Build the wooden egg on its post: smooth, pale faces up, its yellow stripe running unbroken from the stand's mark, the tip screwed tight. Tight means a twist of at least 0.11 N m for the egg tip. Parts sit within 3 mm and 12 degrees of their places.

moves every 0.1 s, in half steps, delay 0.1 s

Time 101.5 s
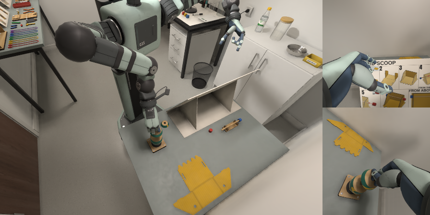C552 R498641329509600501513500401000t526554593i514543606m504533592r492533556e449549337 L582591411455571446423500564048t512502605i512419605m505464562r491467555e571563521

hold
R501506502510500506500
R505512501519502512500
R504514500514502508500
R500514500506500503500
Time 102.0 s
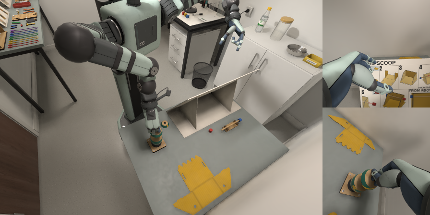C552 R499643329503600509512508401000t526554593i514543606m504533592r492533556e449550337 L582591411455571446423500564048t512502605i512419605m505464562r491467555e571563521

R498512501
R497510502
hold
R498502501
hold
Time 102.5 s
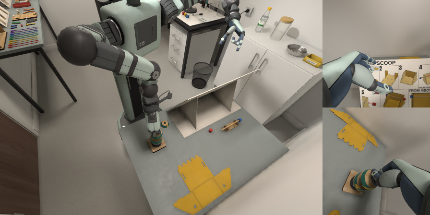C552 R499646329503599510512510401000t526554593i514543606m504533592r492533556e450551336 L582591411455571446423500564048t512502605i512419605m505464562r491467555e571563521

hold
Rt497487508m499505506
Rt497481511m499508507
Rt497481510m499508507
Rt497484507m500508506
Rt497489504m500506505
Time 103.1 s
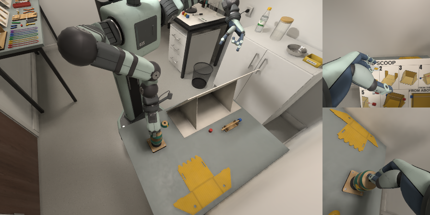C552 R499646329503599510512510401000t525536603i514541605m503542600r492533556e450551336 L582591411455571446423500564048t512502605i512419605m505464562r491467555e571563521

Rt498496502m500504504
Rm500503503
Rt500502500
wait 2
Rt501518491m500490494
Rt502521488
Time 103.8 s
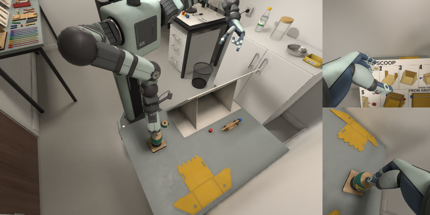C552 R499646329503599510512510401000t523533605i514541605m504547605r492533556e450551336 L582591411455571446423500564048t512502605i512419605m505464562r491467555e571563521

Rt501519489m501491494
Rt500511493m501495495
Rm500497496
Rm500497496
Rm500497496
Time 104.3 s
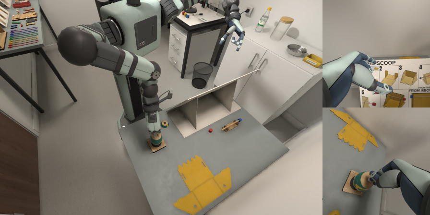C552 R499646329503599510512510401000t526549597i515541605m505536597r492533556e450551336 L582591411455571446423500564048t512502605i512419605m505464562r491467555e571563521

Rm499497496
Rm500498497
hold
hold
R498482504499494498500
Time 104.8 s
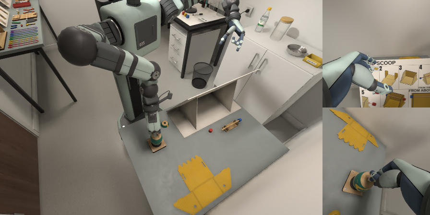C552 R499646329503599510512510401000t526550596i514542605m504534593r492533556e450551336 L582591411455571446423500564048t512502605i512419605m505464562r491467555e571563521

R501468509499486498500
R505472520499472498500
R509490532499460498500
R512506537499448498500
R513516539499442498500
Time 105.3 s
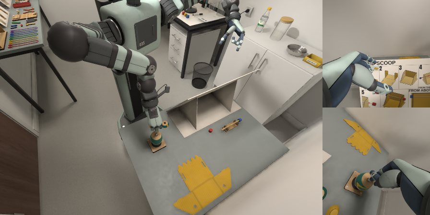C552 R501642334502600510535508407000t526550596i514542605m504534593r492533556e443550336 L582591411455571446423500564048t512502605i512419605m505464562r491467555e571563521

R513520539498440497500e458538483
R513522541498440497500e452546482
R512524540500440496500e450546486
R512526537500440496500e454544490
R511526535500440496500
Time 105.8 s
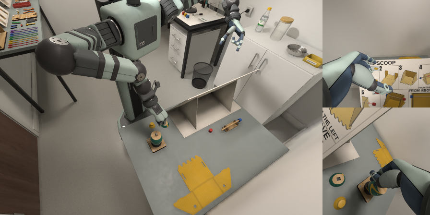C552 R505647344500600508578505438000t526550596i514542605m504534593r492533556e432560332 L582591411455571446423500564048t512502605i512419605m505464562r491467555e571563521

R511530535501438497500
R510532533502438496500
R509534532501438495500
R506536526501438495500
R506538522502438496500
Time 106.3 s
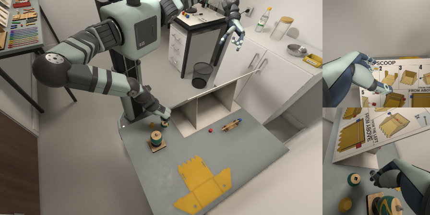C552 R508656352499600508599502488000t526550596i514542605m504534593r492533556e429568331 L582591411455571446423500564048t512502605i512419605m505464562r491467555e571563521

R505538516502444496500
R502536511502450496500
R500534507501460497500
R498530504502470499500
R497518502502484499500
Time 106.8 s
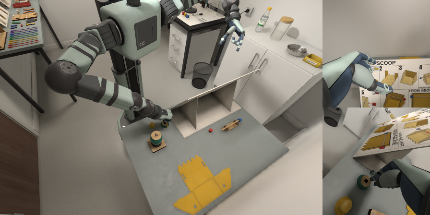C552 R509666355497600508595500532000t526550596i514542605m504534593r492533556e436572330 L582591410455571446423500564048t512502605i512419605m505464562r491467555e571563521

R498506501
hold
hold
R500506500498500501500
R502514499
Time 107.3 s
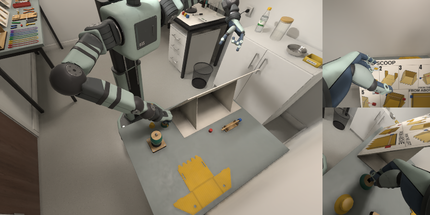C552 R509668355497600508593500537000t526550596i514542605m504534593r492533556e437573330 L582591411455571446423500564048t512502605i512419605m505464562r491467555e571563521

R502516499
R500516500
R498514501e502518499
R498514501e502518499
R497510499e504510500
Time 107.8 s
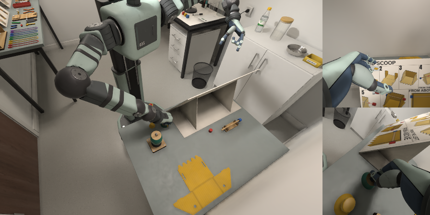C552 R509672355497600508593500537000t526550596i514542605m504534593r492533556e438576330 L582591411455571446423500564048t512502605i512419605m505464562r491467555e571563521

R498508501
hold
Rt498505497
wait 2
Rt499503498
R496504500
hold
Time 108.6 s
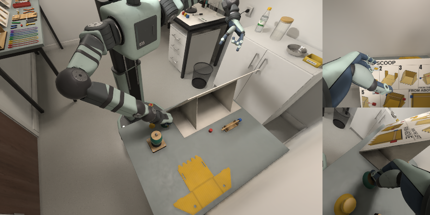C552 R509672355497600508593500537000t526551595i514542605m504534593r492533556e438577329 L582591411455571446423500564048t512502605i512419605m505464562r491467555e571563521

R496490500501504502500
R498464501501512502500
R500434500500524500500
R500414500500536500500
R498404501498548501500
R498396501498554501500
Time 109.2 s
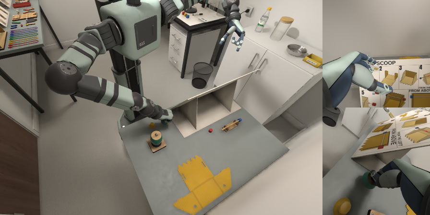C552 R510658355498600509599500517000t526551595i514542605m504534593r492533556e430568331 L582591410455571446423500564048t512502605i512419605m505464562r491467555e571563521

R498394501498556501500
R500398500500556500500e489444516
R500402500500554500500
R498406501498550501500
R498408501498550501500
